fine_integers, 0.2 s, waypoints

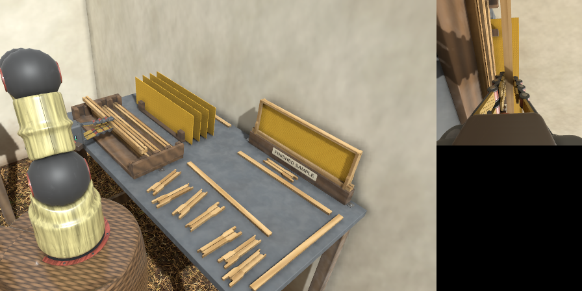R 634 191 98, 80 -60 -1, 1 0 100, 17. Base. Camera -506 -417 895, 81 11 -58, 19 -98 8
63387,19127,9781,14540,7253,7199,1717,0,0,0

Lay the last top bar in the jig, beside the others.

63328,19124,9470,14475,7207,7256,847,2,1,-1
